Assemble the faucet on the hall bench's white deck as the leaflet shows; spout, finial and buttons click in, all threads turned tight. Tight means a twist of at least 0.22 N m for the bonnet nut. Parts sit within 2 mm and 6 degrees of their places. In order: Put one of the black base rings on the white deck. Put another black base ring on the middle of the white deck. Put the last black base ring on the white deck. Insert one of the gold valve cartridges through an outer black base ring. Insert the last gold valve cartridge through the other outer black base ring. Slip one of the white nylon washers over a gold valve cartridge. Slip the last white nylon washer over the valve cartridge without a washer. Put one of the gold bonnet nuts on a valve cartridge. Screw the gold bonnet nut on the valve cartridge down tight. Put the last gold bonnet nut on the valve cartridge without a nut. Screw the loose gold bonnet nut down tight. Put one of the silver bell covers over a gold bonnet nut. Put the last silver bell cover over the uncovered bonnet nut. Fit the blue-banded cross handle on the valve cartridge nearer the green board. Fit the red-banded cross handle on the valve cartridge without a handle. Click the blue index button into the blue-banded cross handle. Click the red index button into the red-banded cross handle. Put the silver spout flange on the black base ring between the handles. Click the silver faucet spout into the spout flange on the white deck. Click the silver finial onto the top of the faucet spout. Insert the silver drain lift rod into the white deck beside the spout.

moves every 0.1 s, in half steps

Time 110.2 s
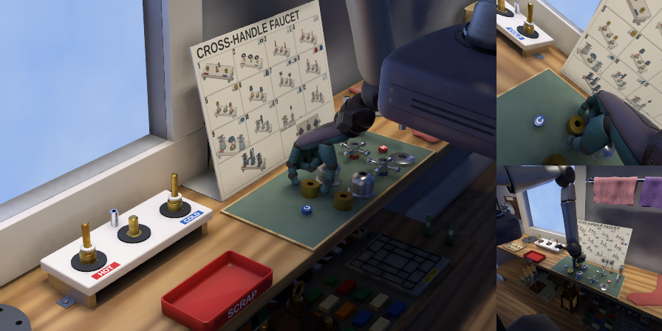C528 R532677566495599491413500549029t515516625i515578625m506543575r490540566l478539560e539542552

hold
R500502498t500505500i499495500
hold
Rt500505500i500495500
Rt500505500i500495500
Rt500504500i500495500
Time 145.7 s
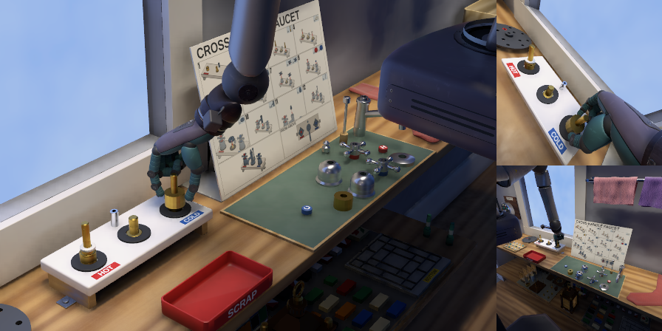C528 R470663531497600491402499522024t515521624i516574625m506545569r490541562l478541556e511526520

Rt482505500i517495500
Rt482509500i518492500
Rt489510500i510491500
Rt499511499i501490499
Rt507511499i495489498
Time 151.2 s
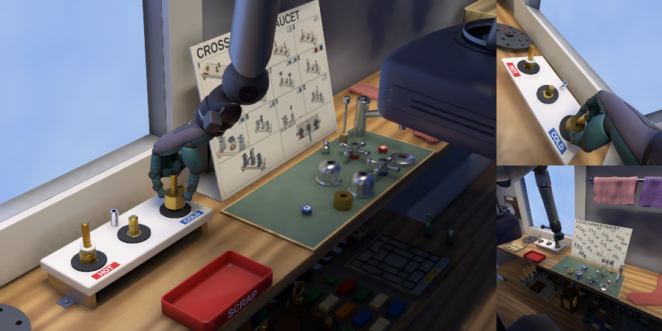C528 R470663531497600491402499521019t515524625i515570626m506545569r490541562l478541556e511527520

Rt503496500i499504500
Rt499497499i501503499
Rt490499499i508501499
Rt483504500i516497500
Rt481509500i518492500
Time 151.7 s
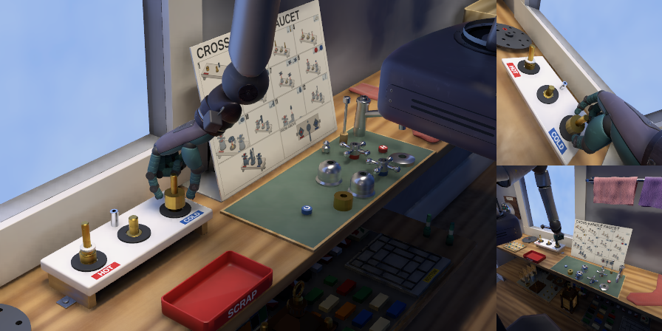C528 R470663531497600491402499522021t504522624i526572626m506545569r490541562l478541556e511527519

Rt488510500i512491500
Rt497510500i503490499
Rt505511500i495490499
Rt508511499i493490498
Rt509507500i494493499
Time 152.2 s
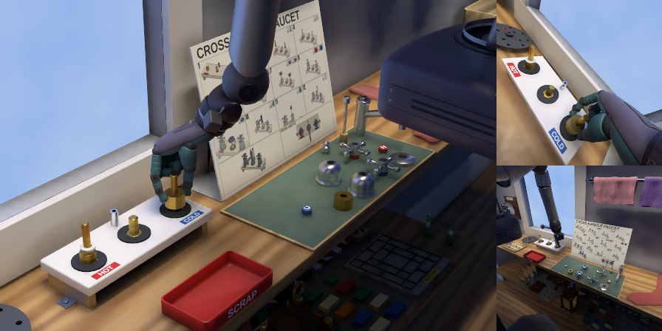C528 R471663531497600491402499522007t497532624i532562626m506545569r490541562l478541556e511527519

Rt510506500i495494498
Rt511505500i494494498
Rt512505499i493495497
Rt513506498i491495497
Rt514507497i491494497
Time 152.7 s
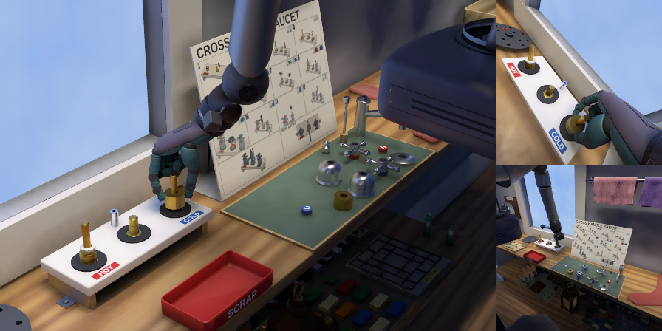C528 R470663531497600491402499521015t505526625i525567626m506545569r490541562l478541556e511527520

Rt513509497i491493498
Rt512510497i493491498
hold
Rt504500500i497501500
Rt502497500i498504500
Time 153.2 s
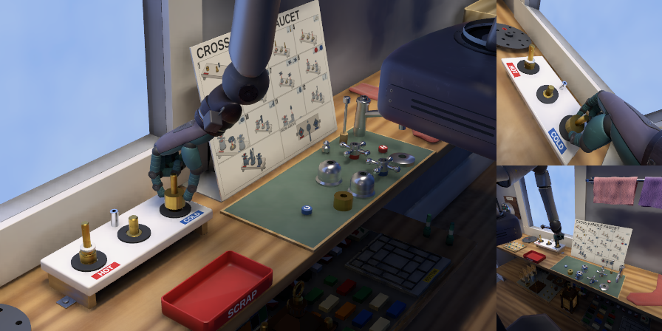C528 R470663531497600492402499522020t516523625i515571626m506545569r490541562l478541556e511527520

Rt500496500i499504500
Rt494498500i505502500
Rt486502500i514498500
R502502500t481507500i518493500
Rt484509500i515492500
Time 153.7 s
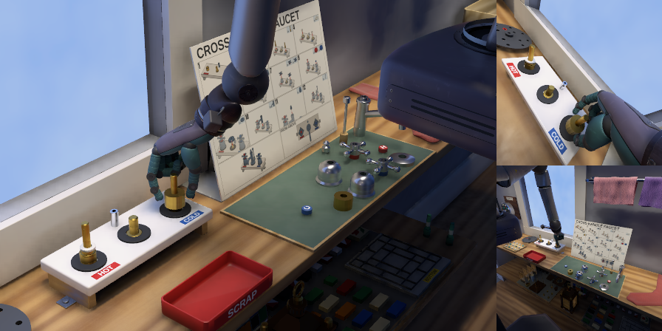C528 R470663531497600491402499522018t500524625i530569626m506545569r490541562l478541556e511527519

Rt493510499i506491499
Rt503511499i498490498
Rt508511499i494489498
Rt509507500
Rt509506500i494493498
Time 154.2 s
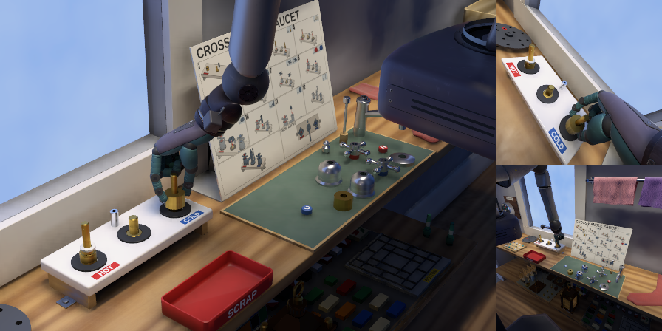C528 R470663531497600491402499522007t498532624i532562626m506545569r490541562l478541556e511527520

Rt510505500i493494498
Rt511505499i492495497
Rt513505499i492495498
Rt514506498i491494497
Rt514507498i491493498
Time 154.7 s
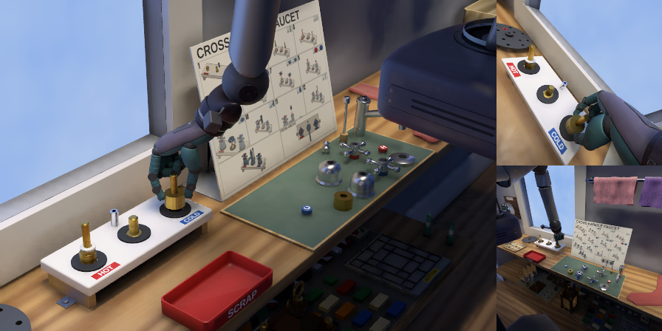C528 R470663531497600491402499521016t506526624i523568626m506545569r490541562l478541556e511527520

Rt513509498i492491498
Rt511511497i495490498
Rt506500500i497500500
Rt503497500i498503500
Rt502496500i499504500
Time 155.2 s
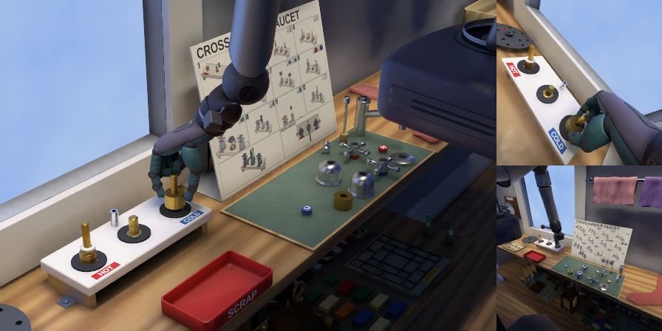C528 R470663531497600491402499522021t516523625i515572626m506545569r490541562l478541556e511527520

Rt497497500i502503500
Rt489500500i510500500
Rt482505500i517495500
Rt481509499i517491499
Rt489510499i510491499
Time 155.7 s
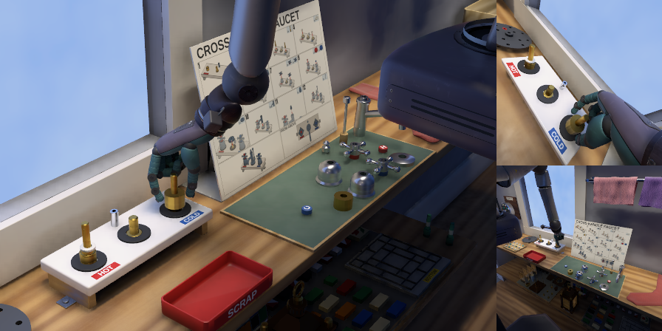C528 R470663531497600491402499522015t497526624i533568626m506545569r490541562l478541556e511527520

Rt499510500i501490499
Rt507511500i495490499
Rt508510499i493490498
Rt509506500i495493498
Rt509505500i494494498
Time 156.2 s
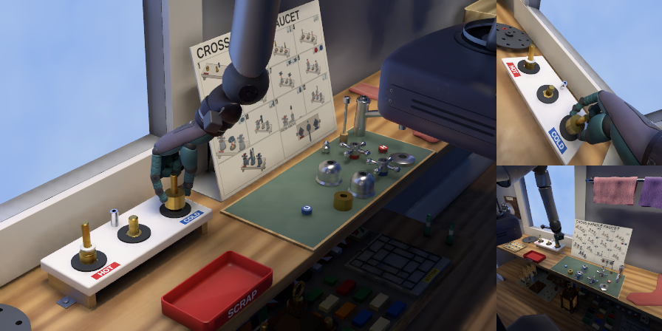C528 R470663531497600491402499522006t498532624i531562626m506545569r490541562l478541556e511527520

Rt511504500i493495498
Rt512505499i492495498
Rt513505498i491495497
Rt514507498i491494498
Rt514508497i492492497
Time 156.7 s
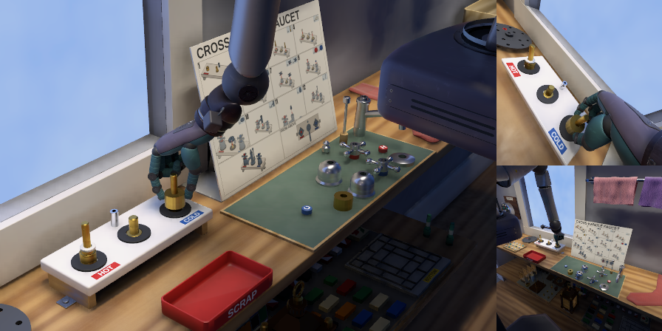C528 R470663531497600491402499521017t508525625i520569626m506545569r490541562l478541556e511527520

Rt512510497i494491498
hold
Rt504499500i498502500
Rt502496500i499504500
Rt499496500i500504500
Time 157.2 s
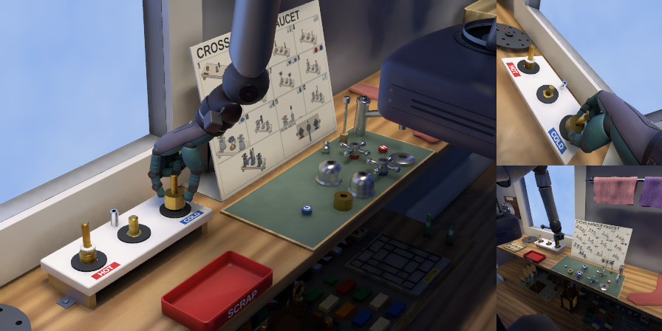C528 R470663531497600491402499522020t517523624i515572626m506545569r490541562l478541556e511527520

Rt492498500i507502500
Rt484502500i514497500
Rt481508500i518492500
Rt486510500i513491500
Rt495510499i505491499
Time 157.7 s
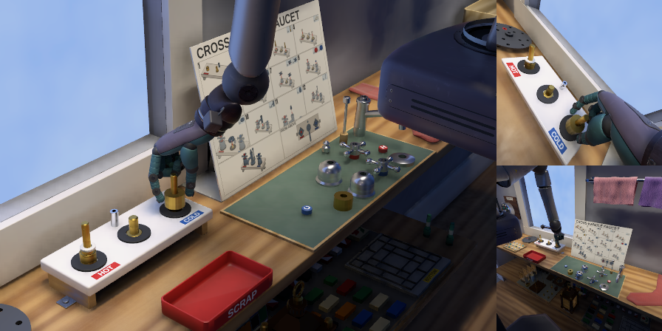C528 R470663531497600491402499522012t496528625i534566626m506545569r490541562l478541556e511527520

Rt504511499i497490498
Rt508511499i493489497
Rt509506500i494493498
Rt509505500
Rt511504500i494494498
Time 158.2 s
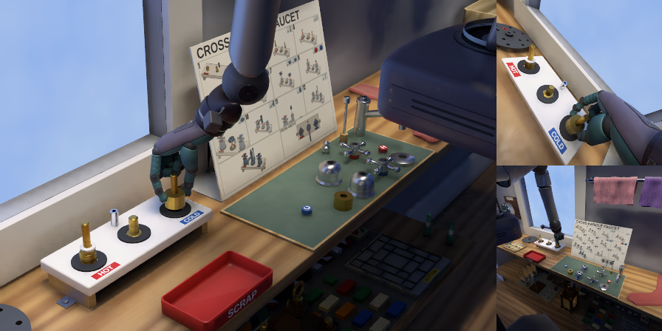C528 R470663531497600491402499521008t499531624i531562625m506545569r490541562l478541556e511527520

Rt512505499i493495498
Rt513505499i491495498
Rt513506498i490494497
Rt513508498i491493498
Rt512509498i493492498
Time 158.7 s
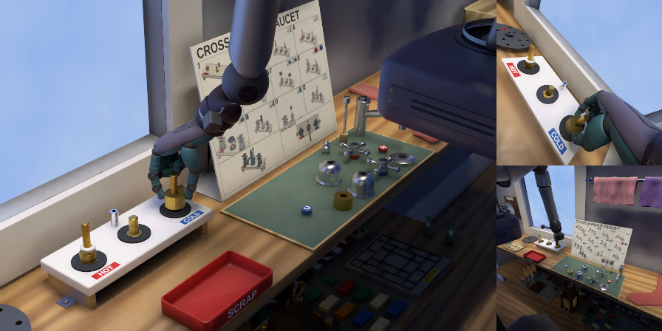C528 R470663531497600491402499521017t510525625i519569626m506545569r490541562l478541556e511527520

Rt510511497i496491498
Rt505500499i497501500
Rt503497499i498504500
Rt502496500i499504500
Rt496497500i504503500
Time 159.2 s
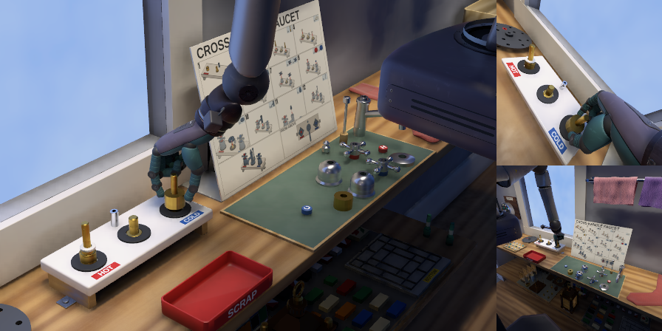C528 R470663531497600491402499522023t517522624i514573626m506545569r490541562l478541556e511527520

Rt487500500i512499500
Rt481506500i518494500
Rt482509500i516491500
Rt491510500i508491499
Rt501511500i499490499
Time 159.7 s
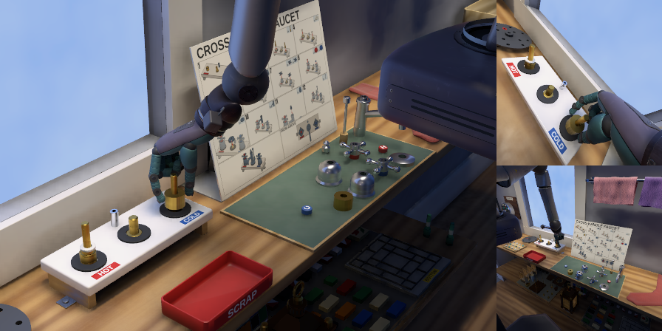C528 R470663531497600491402499522010t495529624i534564626m506545569r490541562l478541556e511527520

Rt508512500i494489498
Rt510507500i494492498
hold
Rt510505500i494494498
Rt511505499i493495498
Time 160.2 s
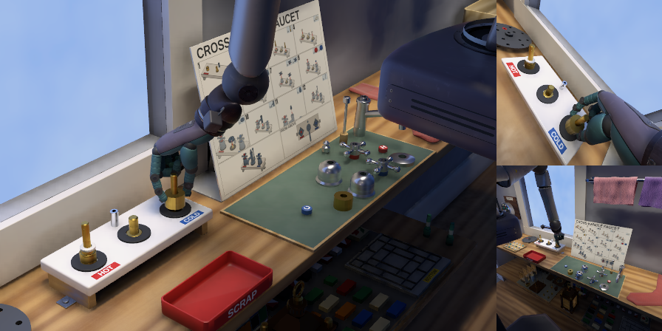C528 R470663531497600491402499521009t499531625i530563626m506545569r490541562l478541556e511527520

Rt512505499i491495498
Rt514506498i491494497
Rt514507498i491493498
Rt513509497i492492497
Rt511510497i494491498
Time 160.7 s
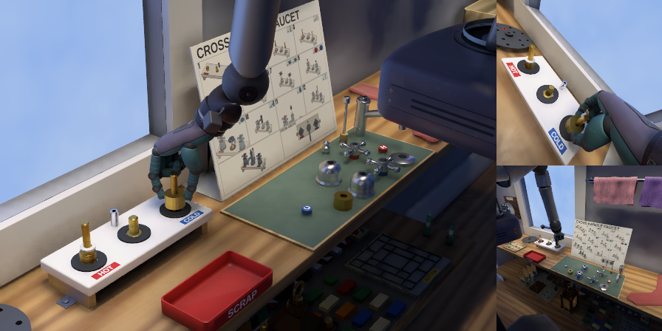C528 R470663531497600491402499521018t512525625i517569626m506545569r490541562l478541556e511527520

Rt506500500i496500500
Rt503498500i498502500
Rt502496500i499504500
Rt499497499i501503499
Rt491499500i509501500
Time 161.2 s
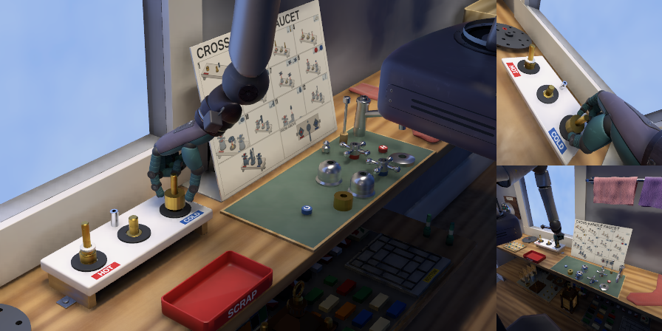C528 R470663531497600491402499522024t516521624i515574625m506545569r490541562l478541556e511527520

Rt483504500i516496500
Rt481508500i518492500
Rt487510500i511491500
Rt497510499i503491499
Rt506511499i496490498
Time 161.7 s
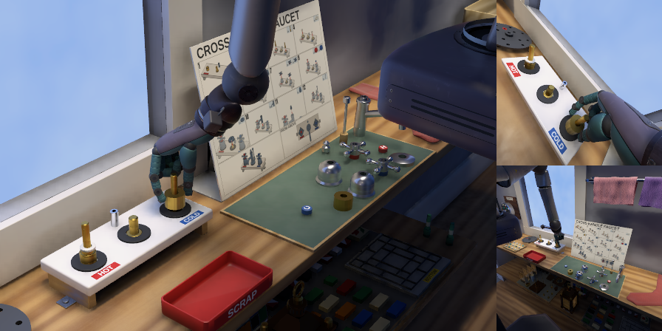C528 R470663531497600491402499522008t496531624i534563625m506545569r490541562l478541556e511527520

Rt509511499i494489497
Rt509506500i494493498
Rt509505500
Rt511505500i493494498
R502502498t512505499i492495498
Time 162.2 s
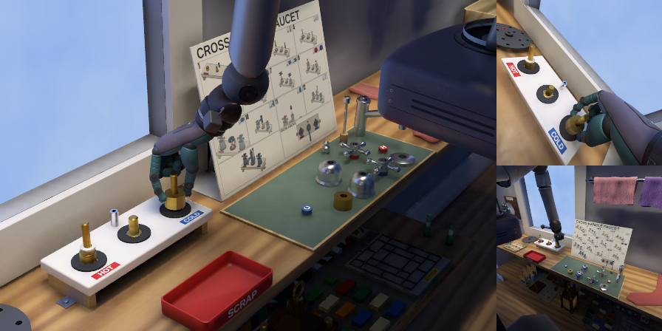C528 R470663531497600491402499522010t500530624i530564626m506545569r490541562l478541556e511527520

Rt513505499i491495498
Rt514506498i491494497
Rt514508498i491492498
Rt513510498i493491498
Rt510511497
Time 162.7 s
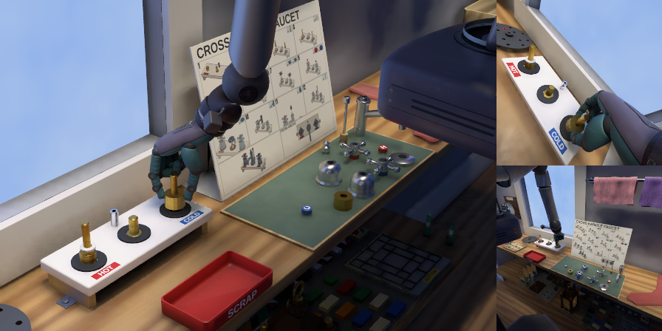C528 R470663531497600491402499521018t513525625i516570626m506545569r490541562l478541556e511527520

Rt505499500i497501500
Rt503496500i498504500
Rt501496500
Rt494497499i505502499
Rt485501500i513498500
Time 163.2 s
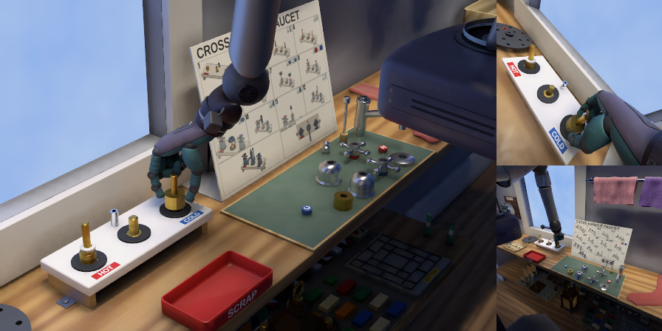C528 R471663531497600491402499522024t515521624i515574626m506545569r490541562l478541556e511527519

Rt480507500i518493500
Rt483509500i515491500
Rt494510499i507491499
Rt503511500i498490499
Rt509512500i494489498
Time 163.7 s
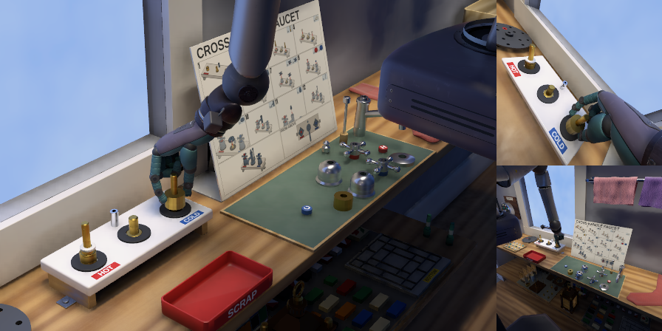C528 R471663531497600491402499522007t497532625i533562626m506545569r490541562l478541556e511527519

Rt509507500i494492498
Rt509506500
Rt510505500i494494498
Rt511505499i492495498
Rt512505498i491495497
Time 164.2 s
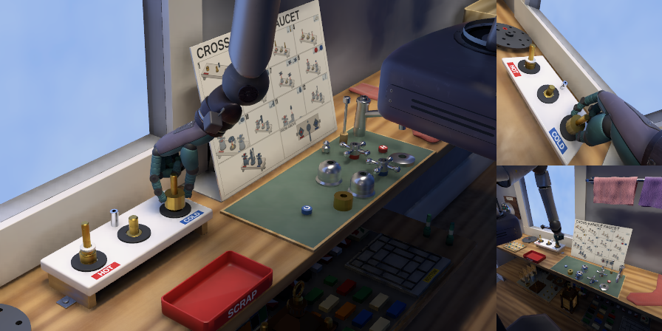C528 R470663531497600491402499521010t500530625i529564626m506545569r490541562l478541556e511527519

Rt513506498i491494497
Rt513507497i491493497
Rt512509498i492492498
Rt511510497
Rt505500500i497500500
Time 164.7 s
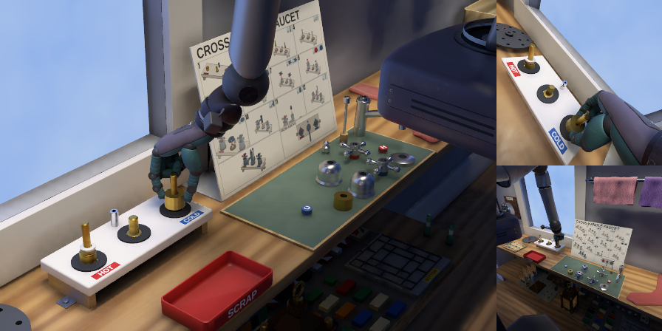C528 R470663531497600491402499522018t515525625i515570626m506545569r490541562l478541556e511527520

Rt503497499i499503500
Rt502496500i499504500
Rt497497500i502503500
Rt489500500i510500500
Rt482505500i517495500
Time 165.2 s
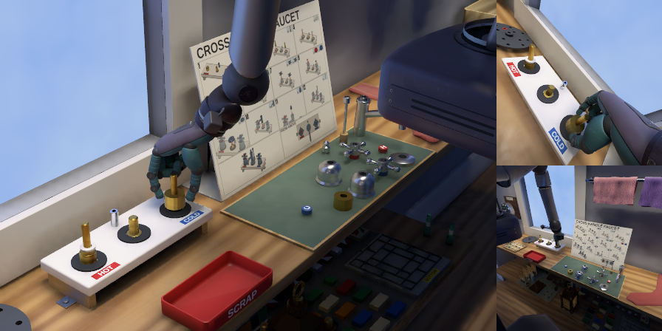C528 R470663531497600491402499522023t510521624i521573626m506545569r490541562l478541556e511527519

Rt481509500i517491500
Rt489510500i510491500
Rt499510500i501490499
Rt507511500i495489498
Rt508510499i493490497
